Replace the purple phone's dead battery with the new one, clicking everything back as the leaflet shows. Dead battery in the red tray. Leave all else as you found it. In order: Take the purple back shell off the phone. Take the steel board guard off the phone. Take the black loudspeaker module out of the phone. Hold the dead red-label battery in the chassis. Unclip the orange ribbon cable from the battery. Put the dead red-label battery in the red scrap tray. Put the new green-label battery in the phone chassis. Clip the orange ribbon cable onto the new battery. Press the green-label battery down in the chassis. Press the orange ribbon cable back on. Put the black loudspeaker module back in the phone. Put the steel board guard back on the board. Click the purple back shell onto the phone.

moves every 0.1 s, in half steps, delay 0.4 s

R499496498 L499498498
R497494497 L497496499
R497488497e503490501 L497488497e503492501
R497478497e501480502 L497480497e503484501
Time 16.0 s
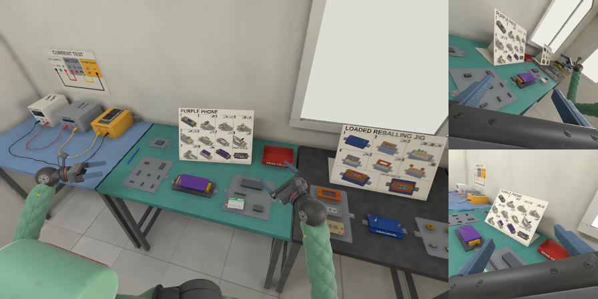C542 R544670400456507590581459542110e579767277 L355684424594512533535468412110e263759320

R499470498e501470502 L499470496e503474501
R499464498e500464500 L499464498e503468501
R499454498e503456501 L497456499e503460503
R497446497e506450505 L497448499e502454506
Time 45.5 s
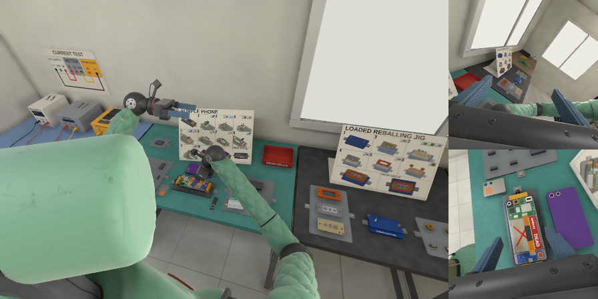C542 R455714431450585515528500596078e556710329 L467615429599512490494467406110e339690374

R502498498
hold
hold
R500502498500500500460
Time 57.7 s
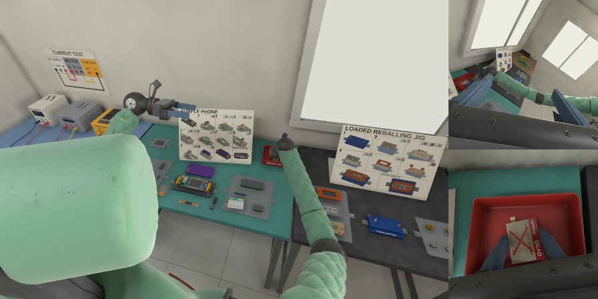C542 R568728479502585552600500496059e581699326 L467615429599512490494467406110e339690373

R501478496
R497464493
R491450484500498500500e497496508
R477442471500494500500
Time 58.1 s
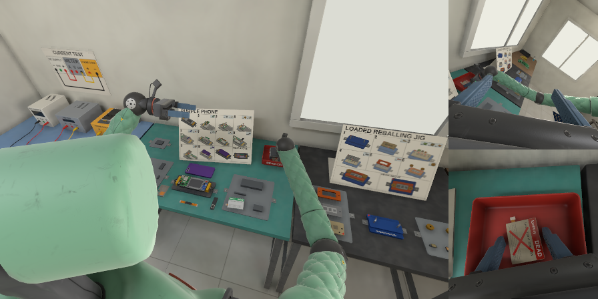C542 R568728479502585552600500496069e582699326 L467615429599512490494467406110e339690373

R462444452500484500500
R448454438500472500500
R442468428498466500500
R443480431498462500500
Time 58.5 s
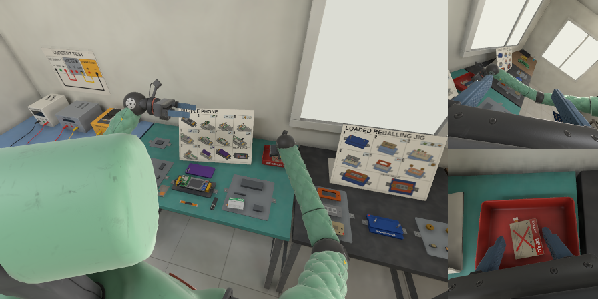C542 R566720477502585552600500497069e583699325 L467615429599512490494467406110e339690373

R445488433498460500500e515508474
R447494435498460500500
R446498437498462502500
R446498437498462502500
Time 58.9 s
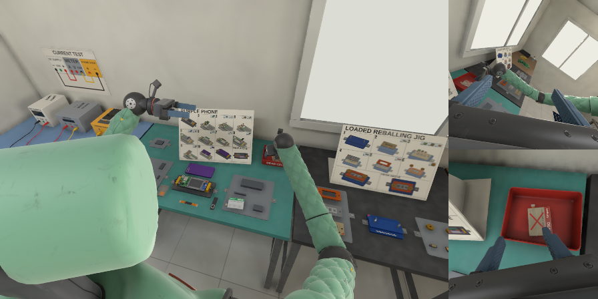C542 R555712465492585552598499517069e589700317 L467615428599512490494468406110e339690373

R449502436498460500500
R449502436498460500500e507504483
R451504434498460500500e505506485
R451506436498460500500
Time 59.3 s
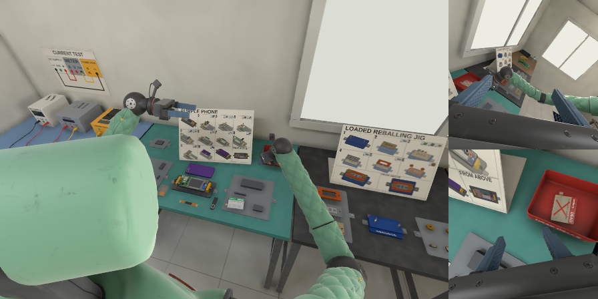C542 R543710451478586546590499544069e593702310 L467615429599512490494467406110e339690373

R449508436498460500500
R449508436498462502500
R451508434498462502500
R451510434498462500500e499504492
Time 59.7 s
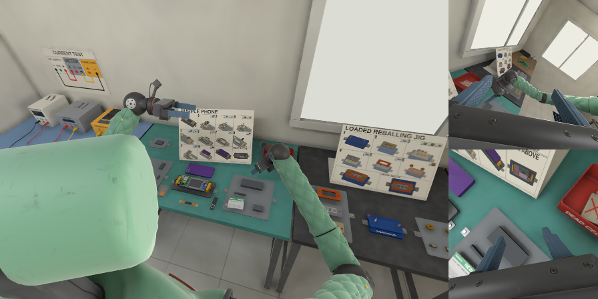C542 R533711438467587538573498568069e596702305 L467615429599512490494467406110e339690373

R449512432498462500500e495506493
R449512432498464500500e497506495
R451514432498466500500e497506495
R453516437498470500500e493508495
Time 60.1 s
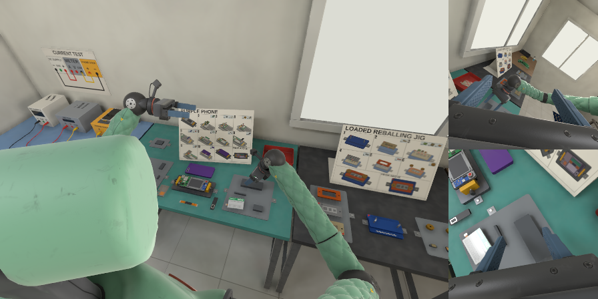C542 R522713425458587526551499586069e598703302 L467615429599512490494467406110e339690373

R463516448498478500500e493510495
R469516458500488500500
R481514472500494500500
R489512484
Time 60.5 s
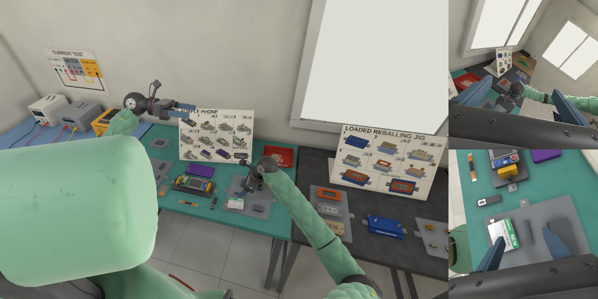C542 R511717411454588514527499596069e598704299 L467615429599512490494467406110e339690373

R497506491
hold
hold
hold
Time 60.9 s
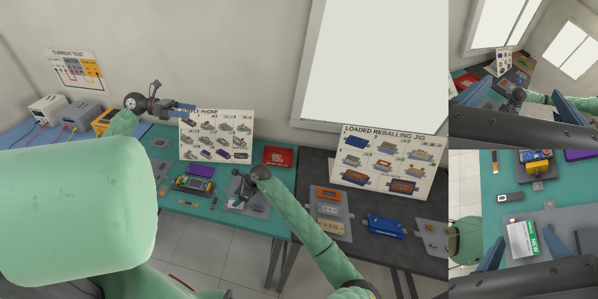C542 R504721403453588509519500598069e598706297 L467615429599512490494467406110e339690374

R500504498
R500512500500498502500
R500516498
R500514498
R500510498
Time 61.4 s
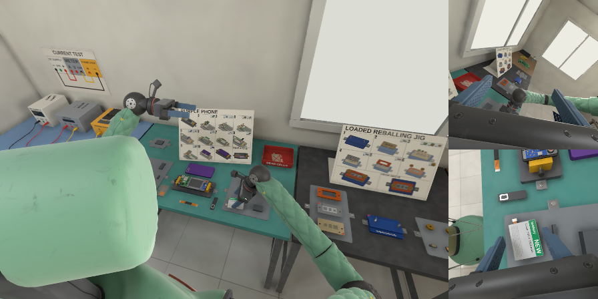C542 R504721403453588509519500598069e598706296 L467615429599512490494467406110e339690373

R500506498
hold
hold
R502498498
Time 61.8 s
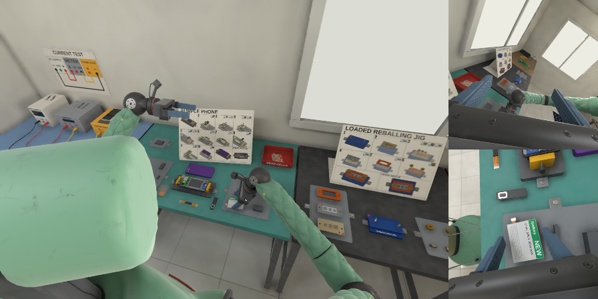C542 R504725403452588508518500598069e597707296 L467615429599512490494467406110e339690373

hold
R502498498500500500460
R500496498500500500460
R500496498500500500460
R500496498500500500460
R500496498500500500490
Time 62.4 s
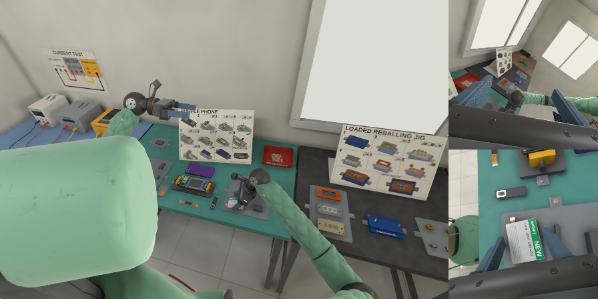C542 R504726403452588508518500598069e597707295 L467615429599512490494467406110e339690373

R501492496500500500490
R500484498500500500490
R496474501
R484466507
R467462516
